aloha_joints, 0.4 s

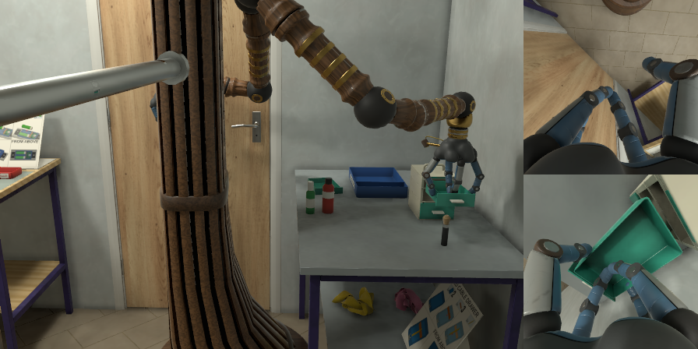R joints 25 44 -71 73 41 -91 44, 718 -98 949, -2 -1 -100, 100 -8 -1, 97, tips 0 -58 178, 6 1 178, -1 59 178, -6 0 177. L joints 74 36 91 115 -39 -109 -92, -284 538 1040, 0 0 -100, -5 -100 0, 150, tips 0 85 178, 8 0 181, 0 -85 179, -4 0 181. Torso joints 599. Base. Camera 44 -1639 1460, 4 96 -28, 100 -4 -1
[1.290, 0.633, 1.582, 2.002, -0.673, -1.909, -1.612, 0.77, 0.000, 0.085, 0.178, 0.008, 0.000, 0.181, 0.000, -0.085, 0.179, -0.004, 0.000, 0.181, 0.438, 0.764, -1.244, 1.275, 0.718, -1.587, 0.776, 0.50, 0.000, -0.058, 0.178, 0.006, 0.001, 0.178, -0.001, 0.059, 0.178, -0.006, 0.000, 0.177, 0.599, 0.000, 0.000, 0.000]

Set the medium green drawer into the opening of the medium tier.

[1.290, 0.633, 1.582, 2.002, -0.673, -1.909, -1.612, 0.77, 0.000, 0.085, 0.178, -0.044, 0.000, 0.135, 0.000, -0.085, 0.179, 0.046, 0.000, 0.135, 0.413, 0.736, -1.249, 1.206, 0.684, -1.504, 0.769, 0.42, 0.000, -0.022, 0.165, -0.038, 0.000, 0.137, 0.000, 0.009, 0.157, 0.037, 0.000, 0.137, 0.599, 0.000, 0.000, 0.000]
